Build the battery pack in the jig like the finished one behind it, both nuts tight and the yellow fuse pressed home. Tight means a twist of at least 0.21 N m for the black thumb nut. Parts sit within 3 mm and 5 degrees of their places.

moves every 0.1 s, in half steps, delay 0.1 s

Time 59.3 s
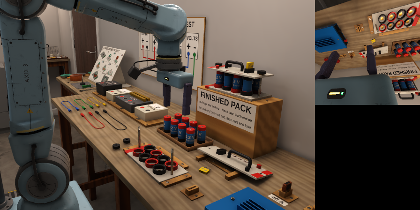C516 R508552426500600500447500585072e432485401

hold
R499504510498492501500
R497512528494482506495
R497524557489462512500
R495536587483440518497
R496544608477426520500
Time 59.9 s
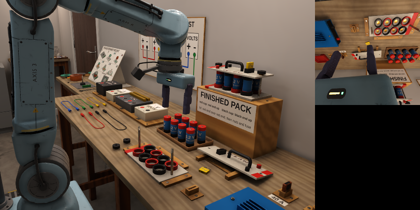C516 R508556435495600493430501571065e437485403

R496548615472420519496
R497548616468418514500
R499548615469418508497
R502550616468418502500
R505548614467420497496
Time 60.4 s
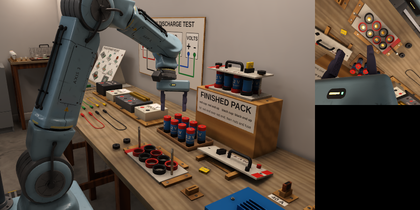C516 R507569466499592461400500502057e460491422

R509548616467420493500
R510548618468418487496
R513548618471418481500
R515546622476418478497
R518546622478418474500
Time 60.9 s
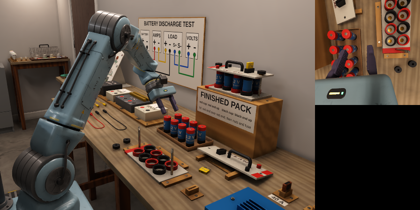C516 R509582498544575452427500432047e468505450

R517544618484420472500
R514536598489434476500
R510524567495456482500
R509512535498476489500
R505502511
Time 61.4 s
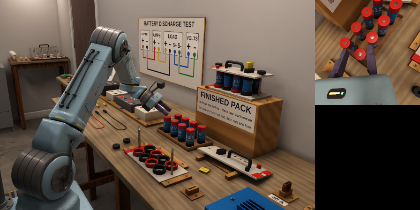C516 R512592524579558480475500403045e464516467

R503498501502498499500
hold
hold
R503508498
R502518496
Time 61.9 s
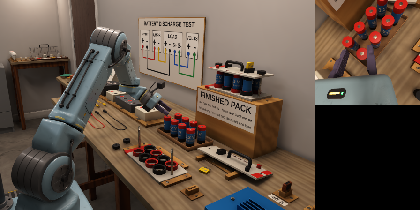C516 R512592525580557482478500403045e463516467

R503530498
R502540499
R501538502
R499526503500502500480e512516511
R501514504
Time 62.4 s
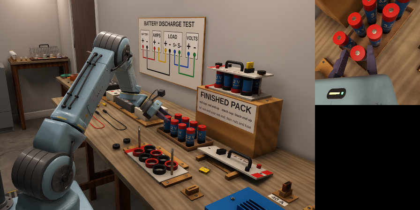C516 R513600524580557482478500403045e465520470

R503508505
hold
hold
R500498500
R500492500
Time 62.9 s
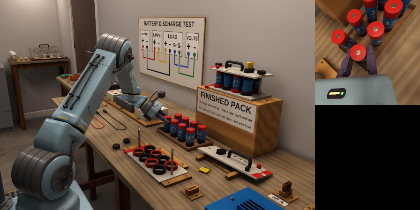C516 R513602525580557481477500403031e466522471

R500482500501500502490
R497470499502500503500
R493462497503500508500
R481468489506504527500
R468482480513510549500
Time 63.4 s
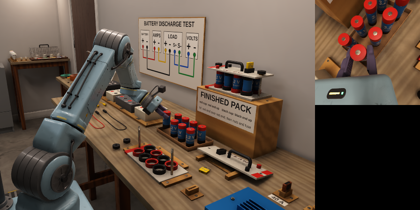C516 R512595525576562482477500403031e466518468

R456500473520512568500
R447516470526514581500
R444528469529514584500
R443534471530514586500e594510417
R444538472532514582500e605526415
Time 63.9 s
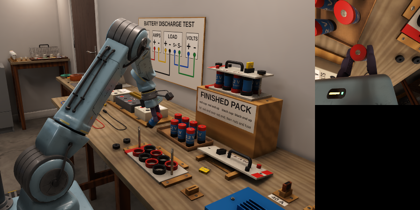C516 R499598517519598494466501406031e479511450

R446538473534516578500
R449536473534514574500
R456534476530512564500
R467530483523510550500
R480526491514506529500
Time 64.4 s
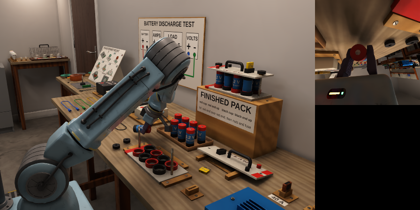C516 R486608511457587522454500411031e507523428

R492520495506502513500
R497514499
R500508500
hold
hold
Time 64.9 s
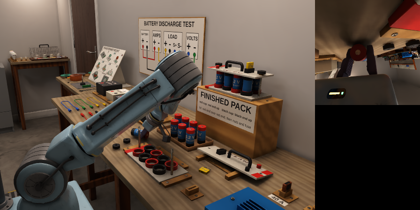C516 R484612510450582527453500412031e514531424

R500502500
R500506500
R499506498
R499506498500500500513
hold
R499500498
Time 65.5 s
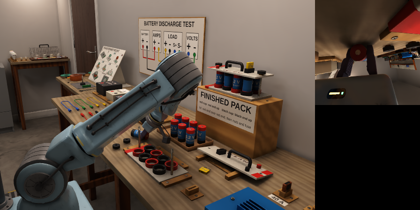C516 R484613510450582527453500412033e514531425

R497498495497500492500
R495496496491500482500
R491498501482500464500e445448540
R491502504471500448500e429446560
R491502504468500440500e407442577
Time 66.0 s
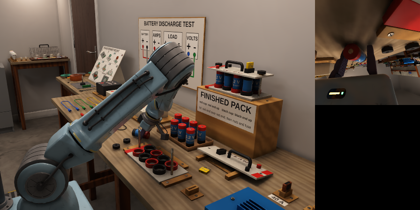C516 R483613509462590521453500412044e508524429

R493500504468500440500e393444582
R493498504469500441500
R492496505469500441500
R493496504469500441500
R492494505469498441500
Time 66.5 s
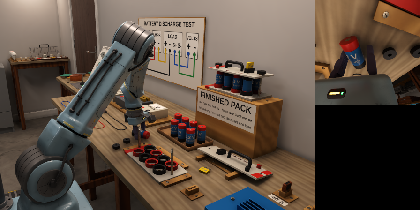C516 R480613510514599492452500412044e482513450

R492496505468498440500
R492496505466500436500
R490496507467500438500
R491496504476500451500
R494498502484500468500
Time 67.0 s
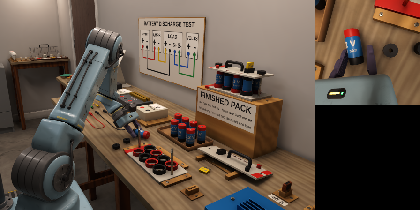C516 R478612511563570466452500412044e457518472

R498498501
R498500501497500495500
hold
hold
R505504508
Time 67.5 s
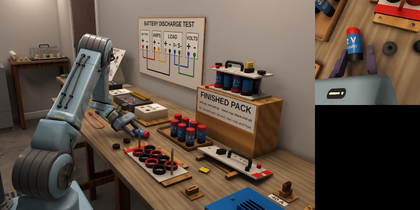C516 R477611512572558461452501412044e451522477

R508506516498500501482
R507506514
hold
R501500502
hold
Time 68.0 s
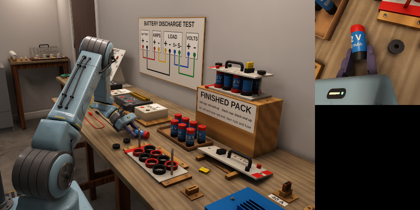C516 R479612514572558461452500412031e451524478

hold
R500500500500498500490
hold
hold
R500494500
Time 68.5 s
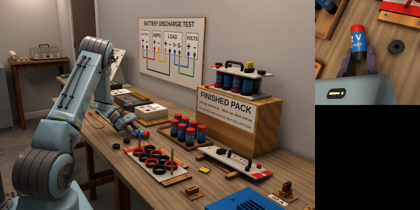C516 R479612514572558461453500412031e451524478

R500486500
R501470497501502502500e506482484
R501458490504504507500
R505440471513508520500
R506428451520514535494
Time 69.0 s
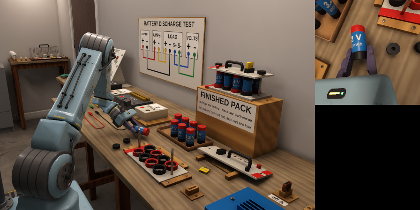C516 R479607513570560461452500412032e452520474

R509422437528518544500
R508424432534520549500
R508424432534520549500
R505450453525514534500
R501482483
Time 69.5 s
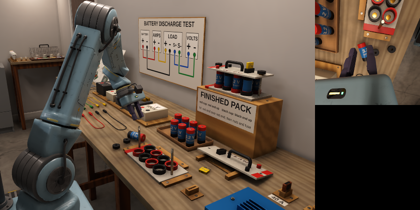C516 R481586497536589473439500421026e460498442

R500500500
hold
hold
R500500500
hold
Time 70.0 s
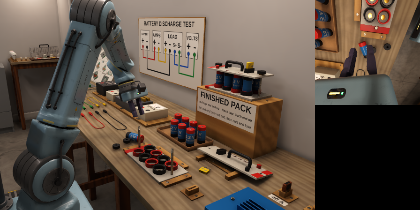C516 R481584495529593476437500422026e460496437

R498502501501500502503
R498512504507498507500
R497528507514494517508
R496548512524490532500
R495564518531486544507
